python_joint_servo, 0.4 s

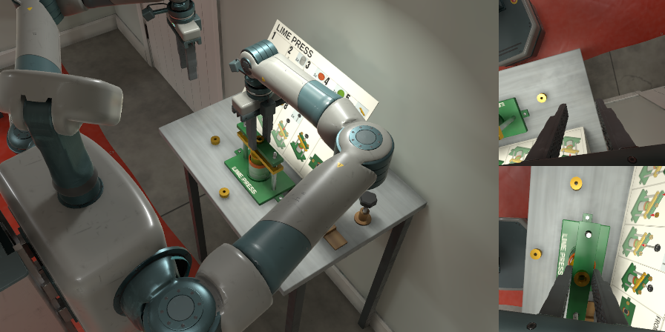R joints 93 -3 -90 86 -88 90 5, 540 152 136, 0 0 -100, 99 -11 0, 32. L joints 107 70 -100 108 97 -94 25, 534 452 189, 0 0 -100, 22 98 0, 47. Torso joints 661. Base. Camera -43 -534 1078, 41 51 -76, 77 -63 -1
right.servo_j([1.616, -0.048, -1.571, 1.502, -1.530, 1.571, 0.087])
right.gripper.move(0.032)
left.servo_j([1.865, 1.214, -1.741, 1.880, 1.694, -1.639, 0.438])
left.gripper.move(0.047)
torso.move(0.661)
base.move(0.000, 0.000, 0.000)

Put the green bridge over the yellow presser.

right.servo_j([1.615, -0.049, -1.572, 1.504, -1.531, 1.571, 0.090])
right.gripper.move(0.048)
base.move(0.000, 0.000, 0.001)
